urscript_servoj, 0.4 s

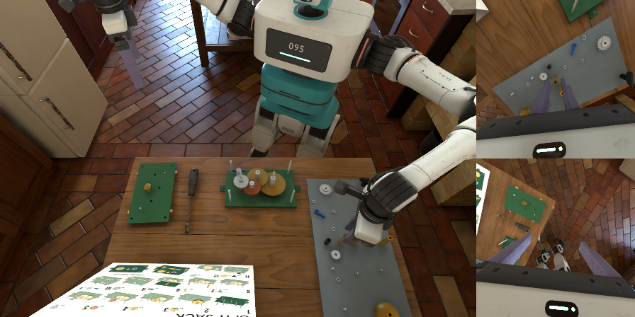R joints 147 47 -126 77 -57 107 -114, 450 -361 357, 0 0 -100, -68 -73 0, 128. L joints 105 54 -108 86 -81 85 -54, 511 346 100, 0 0 -100, -99 -10 0, 28. Torso joints 373. Base. Camera 844 210 812, -47 -30 -83, -49 87 -3
servoj([2.5605, 0.8162, -2.2068, 1.3409, -0.9919, 1.8687, -1.9921]) # right
rq_move(0) # right
servoj([1.8317, 0.9411, -1.8854, 1.5010, -1.4104, 1.4795, -0.9371]) # left
rq_move(199) # left
set_torso([0.373])
set_base([0.000, 0.000, 0.0000])

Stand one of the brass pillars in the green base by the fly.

servoj([1.7942, 0.9364, -1.9300, 1.5041, -1.4248, 1.4021, -0.9339]) # left
